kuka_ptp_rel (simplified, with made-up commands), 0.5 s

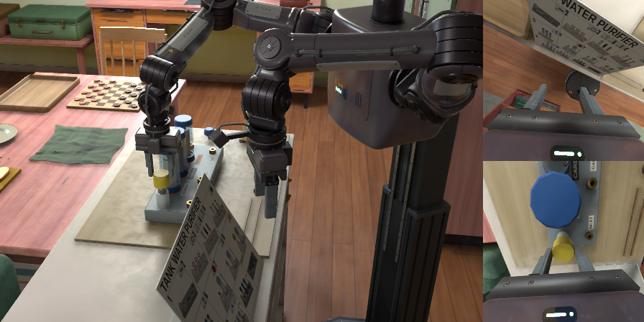R joints 104 37 -121 84 -69 14 -103, 549 -239 152, 0 0 -100, -86 50 0, 45. L joints 142 44 -133 106 -78 33 -47, 469 255 338, 0 0 -100, -17 -99 0, 66. Torso joints 839. Base. Camera 844 1073 922, -33 -81 -49, -93 37 0

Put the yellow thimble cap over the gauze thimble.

R: PTP_REL {A1 -0.64, A2 -0.14, A3 -0.13, A4 -0.24, A5 0.54, A6 -0.33, A7 0.01}
R: GRIP(42.8)
L: PTP_REL {A1 -0.05, A2 -0.05, A3 -0.02, A4 -0.10, A5 0.02, A6 0.01, A7 -0.06}
